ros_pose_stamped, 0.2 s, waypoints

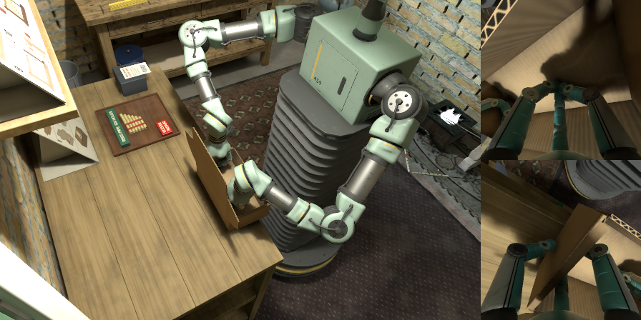R 418 -120 827, 0 0 -100, 4 100 0, 4, tips 0 -17 144, 10 3 141, 0 3 143. L 432 38 817, -1 -26 -96, 4 96 -26, 0, tips 0 3 145, 6 -5 146, -5 -5 147. Base. Camera 791 547 1860, -36 -49 -79, -86 51 7
right_pose: {position: {x: 0.4175, y: -0.1201, z: 0.8268}, orientation: {x: 0.021, y: 1.000, z: 0.001, w: 0.001}}
right_gripper: {position: 0.0040}
right_thumb: {thumb_x: 0.0000, thumb_y: -0.0171, thumb_z: 0.1444}
right_index: {index_x: 0.0098, index_y: 0.0033, index_z: 0.1406}
right_middle: {middle_x: -0.0002, middle_y: 0.0026, middle_z: 0.1432}
left_pose: {position: {x: 0.4319, y: 0.0378, z: 0.8170}, orientation: {x: -0.023, y: -0.991, z: 0.134, w: 0.001}}
left_gripper: {position: 0.0000}
left_thumb: {thumb_x: 0.0000, thumb_y: 0.0035, thumb_z: 0.1452}
left_index: {index_x: 0.0058, index_y: -0.0047, index_z: 0.1465}
left_middle: {middle_x: -0.0048, middle_y: -0.0051, middle_z: 0.1466}
base: {forward: 0.0000, left: 0.0000, turn_left: 0.000}

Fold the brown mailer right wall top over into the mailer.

right_pose: {position: {x: 0.4176, y: -0.1175, z: 0.8279}, orientation: {x: 0.020, y: 1.000, z: 0.002, w: 0.000}}
right_gripper: {position: 0.0011}
right_thumb: {thumb_x: 0.0000, thumb_y: -0.0181, thumb_z: 0.1444}
right_index: {index_x: 0.0108, index_y: 0.0033, index_z: 0.1406}
right_middle: {middle_x: -0.0012, middle_y: 0.0026, middle_z: 0.1432}
left_pose: {position: {x: 0.4301, y: 0.0382, z: 0.8087}, orientation: {x: -0.022, y: -0.991, z: 0.129, w: 0.003}}
left_gripper: {position: 0.0331}
left_thumb: {thumb_x: 0.0000, thumb_y: -0.0185, thumb_z: 0.1305}
left_index: {index_x: -0.0236, index_y: 0.0140, index_z: 0.1211}
left_middle: {middle_x: 0.0244, middle_y: 0.0138, middle_z: 0.1202}
base: {forward: 0.0000, left: -0.0003, turn_left: -0.001}
